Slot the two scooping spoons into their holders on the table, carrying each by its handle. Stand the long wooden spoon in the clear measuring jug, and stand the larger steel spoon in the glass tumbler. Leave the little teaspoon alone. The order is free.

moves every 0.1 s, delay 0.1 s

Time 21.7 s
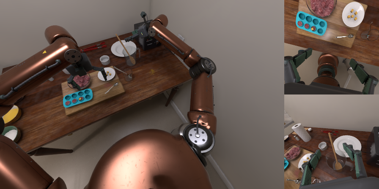C562 R480624441428555543551500586090e583614347 L430627335500600500590500543138e379577263

hold
hold
R500499499
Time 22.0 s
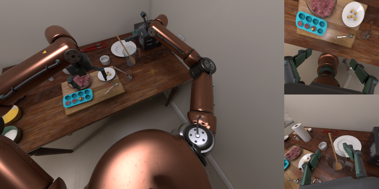C562 R480623440428554543551500586090e583614347 L430627335500600500590500543138e379577263

done
